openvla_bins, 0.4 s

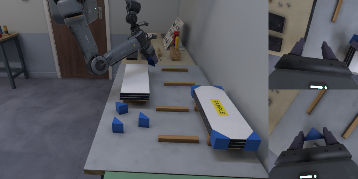R 118 -197 1314, 43 56 71, 66 34 -67, 66. L 58 -328 1483, 37 81 45, 6 46 -89, 62. Base. Camera 554, 0 -89 -46

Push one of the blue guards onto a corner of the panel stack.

124 147 138 128 124 129 152 128 128 128 128 128 128 168 128 128 128
